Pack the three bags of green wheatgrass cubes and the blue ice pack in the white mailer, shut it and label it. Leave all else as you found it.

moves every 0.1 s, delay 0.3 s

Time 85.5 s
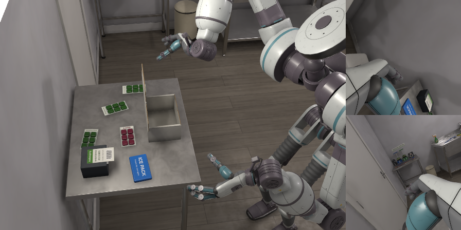C545 R483744604416553515518500598119t521486652i530630654m506630655e562641637 L521779452425516564554460574119t521513652i530370654m506370654e657843444

hold
Ri499500500m500498500
Ri497500500m500476498
Ri494500500m501446482
Ri493500499m502434454
Rm502454449
Rm502481465
Rm501495486
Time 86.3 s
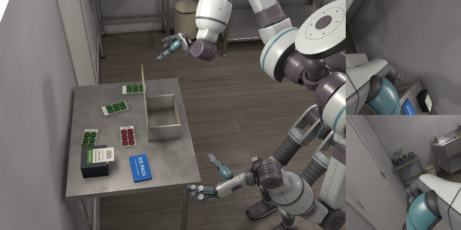C545 R483744604416553515518500598101t521486652i525629653m506587643e562641637 L521779453425516564554460574119t521513652i530370654m506370654e657843444

Rm500498492
Rm500500494
Li499500500m500502500
Li497500500m500524498
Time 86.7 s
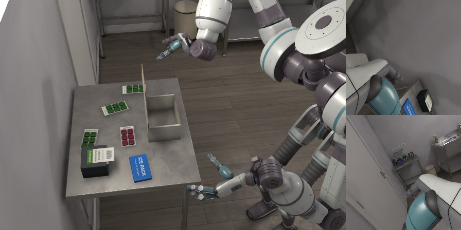C545 R483744603416553515518500598083t521486652i522626654m508554598e562641637 L521779453425516564554460574119t521513652i530370654m506370654e657843444

Li494500500m500554482
Li493500499m502565454
Lm503546449
Lm502519465
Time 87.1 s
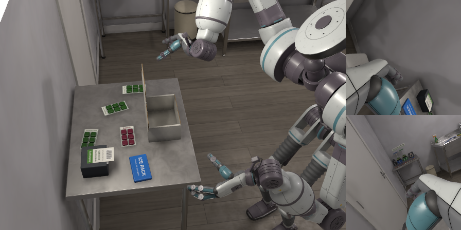C545 R483744604416553515518500598083t521486652i522626654m508555593e562641637 L521779453425516564554460574115t521514652i528371653m506387653e657843444

hold
Lm500502492
Li499501500m500501494
L505500491t500497501i499504501
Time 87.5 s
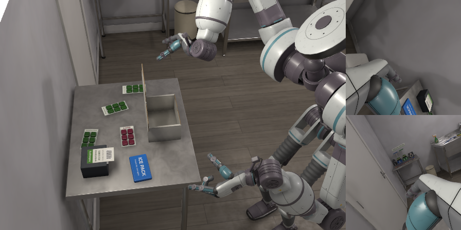C545 R483744604416553515518500598083t521486652i522626654m508555593e562641637 L521779453425516564554460574084t521514652i522374654m508445600e657843444

L513500477t500493501i500506500
L521500462t500490501i500507499
L526500454t500490500i500508499
L528500450t500490500i500508499
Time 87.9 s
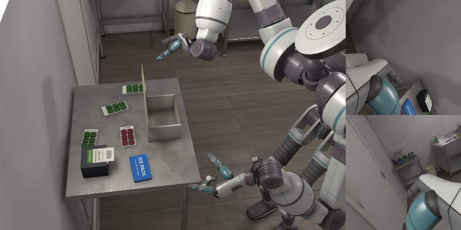C545 R483744604416553515518500598083t521486652i522626654m508555593e562641637 L522779450425516564554460574079t522512652i521380655m508446593e660842441

L527499450t500490500i500509500
L525499455t500489500i500510500
L521499462t500489500i500506500
L514501475t500490500i500505500
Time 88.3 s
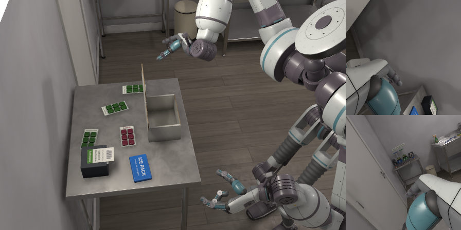C545 R483744603416553515518500598083t521486652i522626654m508555593e562641637 L532779431425516564554460574060t522499653i521390654m508446593e673838431

L506500489t500496500i500506500m500500499
Lt501485499i502519498m500500497
Lt500499500i500501500m500499500
Lt499501500m500500501
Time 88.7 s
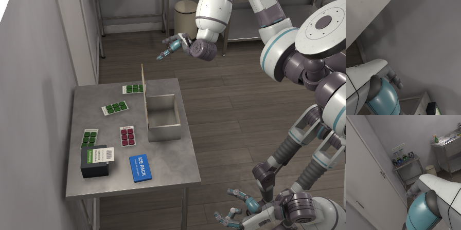C545 R483744603416553515518500598083t521486652i522626654m508555593e562641637 L540779417425516564554460574043t522486653i521399654m508446593e680835427

Li499491501
Lt500502500 B500500499
B501501491
B504503477
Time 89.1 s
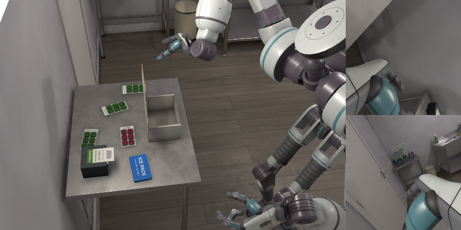C545 R483744604416553515518500598083t521486652i522626654m508555593e562641637 L540778417425516564554460574038t521482653i522403654m508446592e680835427

B507505460
B509506446
B510507435
B512508429
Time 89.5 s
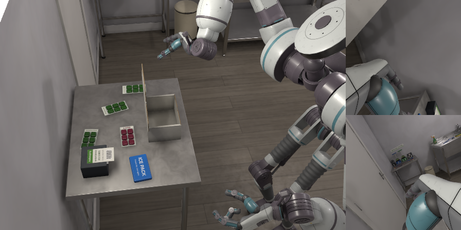C545 R485744610417552519522500598083t521486652i522625654m508555593e567641640 L534778422427516567557460572040t521483653i521401655m508446593e673835424

B512508426
B512508427
B511508431
B510507439
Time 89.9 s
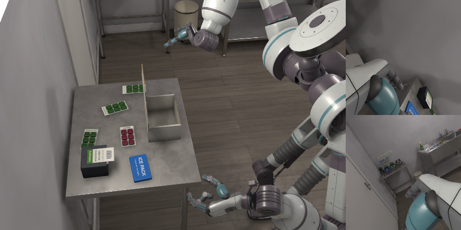C545 R498744636422553534540500592083t521486652i522625654m508555593e585641652 L511778442441516579570460559040t521483653i521401655m508446593e646835419

B508505451
B505504466
B503502483
L501500499
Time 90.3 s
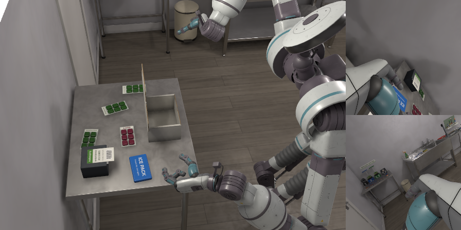C545 R517744660430553548556500583083t521486652i522625654m508555593e604641659 L492778467458516589580460545040t521483653i521401655m508446593e622835418

hold
hold
hold
hold
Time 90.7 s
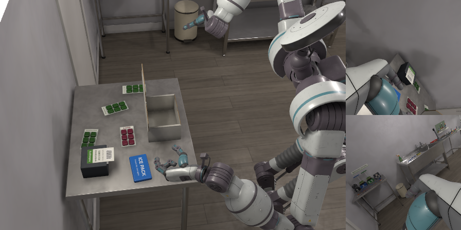C545 R521744665432553551560500580083t521486652i522625654m508555593e607641659 L488778474462516591582460541040t521483653i521401655m508446593e618835419

hold
R501503500498500500500
R502506500496501500500
R503510501493503500500e504504506
R503515501490504500500e506504508
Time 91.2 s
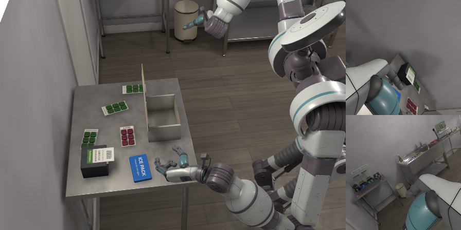C545 R521744665432553551560501580083t521486652i522625654m508555593e607641660 L488779474462516591582460541040t521483653i521401655m508446593e618835419

R504519499487504500500e509507511
R505522497484504500500e512510514
R505525494480505500500e515512516
R504527490477506501500e516515518
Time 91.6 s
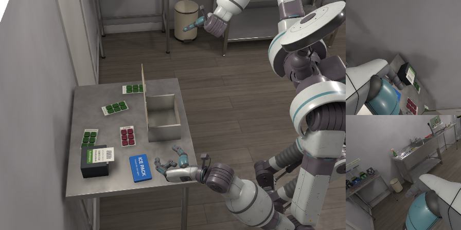C545 R523750665434559546564512576083t521486652i522625654m508555593e609644663 L488779474462516591582460541040t521483653i521401655m508446593e618835419

R502528485474506502500e516518520
R499528480472507503500e517520522
R496526475469507504500e518523523
R492523468467507505500e518527524
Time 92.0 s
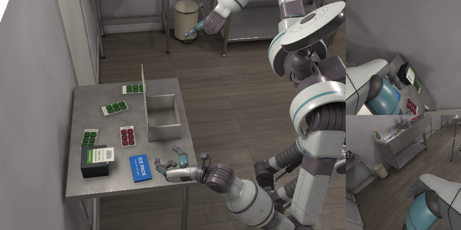C545 R524762660436570531569535563083t521486652i522625654m508555593e615650670 L488778474462516591582460541040t521483653i521401655m508446593e618835419

R487516463465508508500e519529525
R482511459462509509500e518533526
R476502456461510511500e517536526
R471493456460511512500e516540526
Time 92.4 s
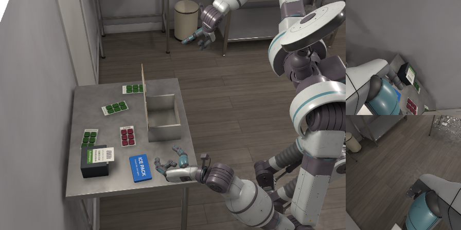C545 R521771646432573506570564531083t521486652i522625654m508555593e622660680 L488779474462516591582460541040t521483653i521401655m508446593e618835419

R465482458458512513500e514543525
R460471462458513515500e512546525
R457462469458515516500e510549524
R455455478458517516500e507551522
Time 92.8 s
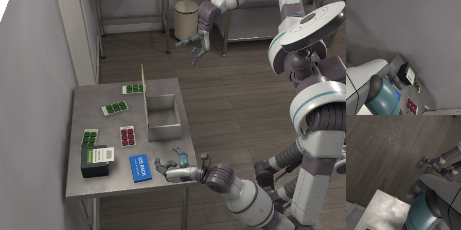C545 R508767628419556482559578478083t521486652i522625654m508555593e627674689 L488778474462516591582460541040t521483653i521401655m508446593e618835419

R453450490458519515500e504553520
R452448501458520514500e498554517
R453450513459521512500e496554515
R454454523460523510500e491554512
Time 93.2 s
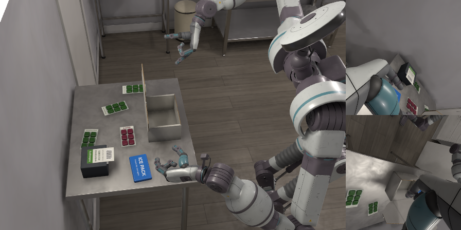C545 R489748619405524481530559425083t521486652i522625654m508555593e629693698 L488778474462516591582460541040t521483653i521401655m508446593e618835419

R456462531462524508500e488553510
R459471536463524505500e484551507
R462482539465523502500e480550504
R465493539466523498500e478548502
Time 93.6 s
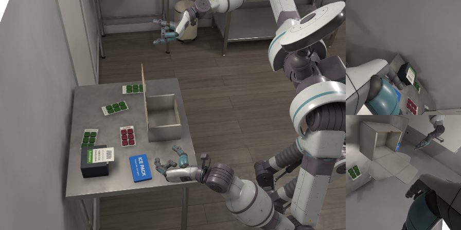C545 R470728629400506506495509401083t521486652i522625654m508555593e626712702 L488778474462516591582460541040t521483653i521401655m508446593e618835419

R468503536468522495500e475545500
R471513531470520492500e473541497
R474521524473518490500e472537495
R478526517475517488500e473533494
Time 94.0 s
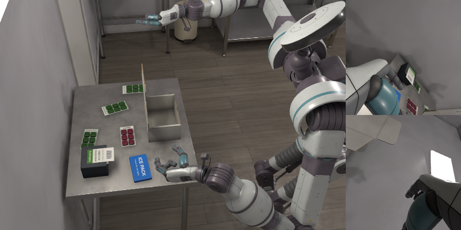C545 R457725647407519532463463415083t521486652i522625654m508555593e618730703 L488778474462516591582460541040t521483653i521401655m508446593e618835419

R482531510477515487500e472529492
R485533503479512486500
R488534496481510484500
R492532491483508484500
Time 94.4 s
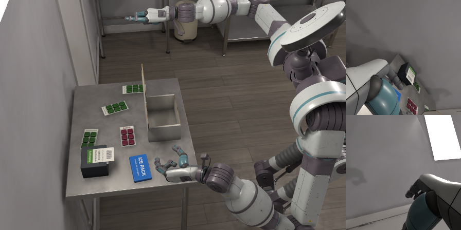C545 R448737656421547540438444444083t521486652i522625654m508555593e607744701 L488778474462516591582460541040t521483653i521401655m508446593e618834419

R495530486485506485500
R497527484488504486500
R498523482489503487500
R500519483491502488500
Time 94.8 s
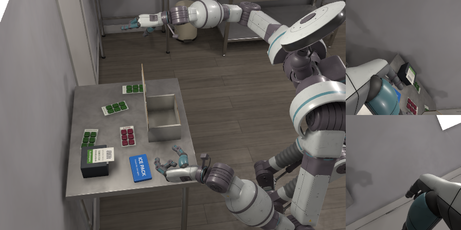C545 R445752653439572533421448467083t521486652i522625654m508555593e596753697 L488779474462516591582460541040t521483653i521401655m508446593e618835419

R501517484493501489500
R501513486494500491500
R501510488495500493500
R501507492497500495500
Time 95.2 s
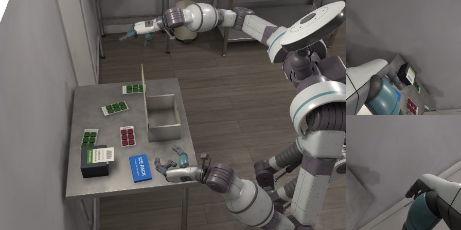C545 R446761645454585524412459475083t521486652i522625654m508555593e589757694 L488779474462516591582460541040t521483653i521401655m508446593e618835419

R501503496498500497500
R501501498
hold
hold
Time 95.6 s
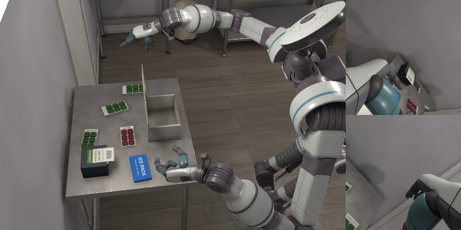C545 R446765641460590519409465477083t521486652i522625654m508555593e586759692 L488779474462516591582460541040t521483653i521401655m508446593e618835419

hold
R492509493497498496500t500503501i500496501 L485504507496503501500
R485519485493497493500t500505501i500495500e481509489 L469508515491506501500
R477529478490495490500t500504501 L455512521488508502500
R474532475488494488500t500504501 L450514523486508502500
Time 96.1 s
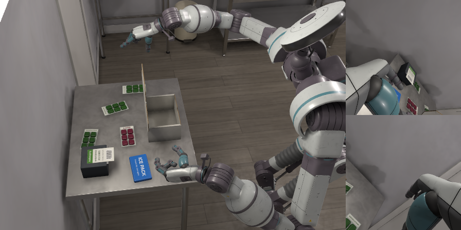C545 R446766640462591517409466477082t521487652i522624655m508555593e584760691 L486779475463517591583461541040t521483653i521401655m508446593e616834418

R474533474487494488500i500505498 L449513525485509502500
R476532474488495488500t500506501i500503499m500500499 L449512525485509503500
R476533474488495488500t500501500i500507498m500499500 L449513525485509503500
R475533474488494488500t500501500i499505498 L449513526485509503500
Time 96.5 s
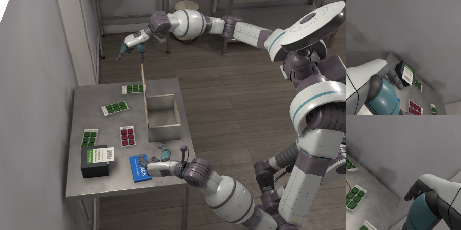C545 R436778630477597499406477475072t522492653i522615657m508555593e571766683 L467785484474533591588471536040t521483653i521401655m508446593e595827417

R474533474488494489500t500504501i500501500m500500499 L449513526485509503500
R475534474488494488500t500500499i500507498m500501500 L449513526485508503500
R475534474487495488500t500498499i500506498 L449513526485508503500
R476532475488495489500t500504501i499500500m500500499 L450513526485508503500
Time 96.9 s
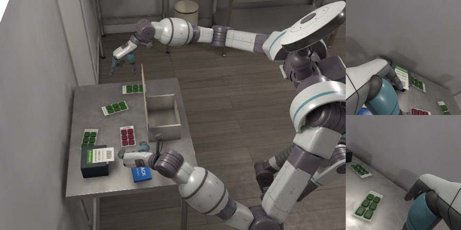C545 R427792618495598480405489470068t522496654i522615657m508554593e557773670 L447791495484551585594482528040t521483653i521401655m508446593e574819421

R479530478490496490500t499500500i499506498m500499500 L450514527485509503500
R483523482492497492500i500505499 L450514527485509503500
R491513490496498496500t500505500i500499500m500500499 L450513527484509503500
Rt500513502i500491502m500499496 L450513527484508503500
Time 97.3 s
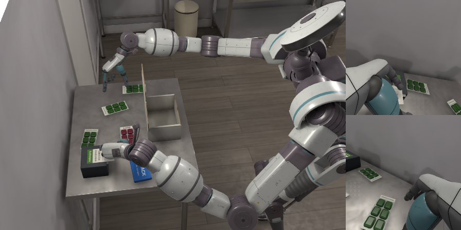C545 R417806607513592463407498463067t522498654i521616657m508554592e543777654 L427798505493567574598490518040t521483653i521401655m508446593e554808431

Rt501517501i501486502 L450512528485508503500
Rt500493499i500508498m500500502 L452512528485508503500
R500500500t500490498i500512497 L457512525486507503500
Rt499487498i499510497 L465510519489506503500
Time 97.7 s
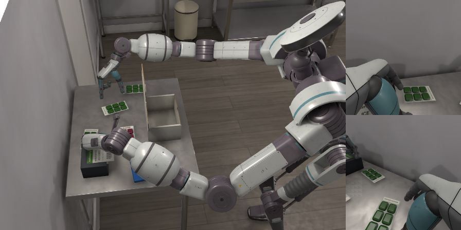C545 R415809604517590460408500462052t522508655i522609658m508553589e540777649 L406804516500581559600496506040t521483653i521401655m508446593e536793446

Rt500495499 L480506511493503502500
hold
hold
hold
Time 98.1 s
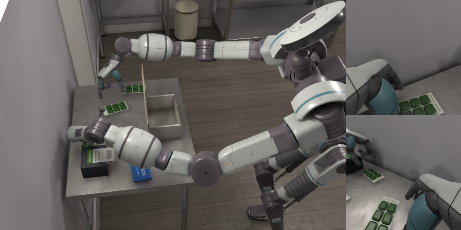C545 R415809605517590460408500462070t521497653i521620655m508554593e540777649 L392808524502589546600499497040t522483653i521401655m508446593e524779461

R503502491t500502500i500498500
R507506483t500501500i500499500 L499501501
R509511478499499500500t500506501i500494501m500500499e505508502
R508513481t500501500i500499500m500501500e505508501
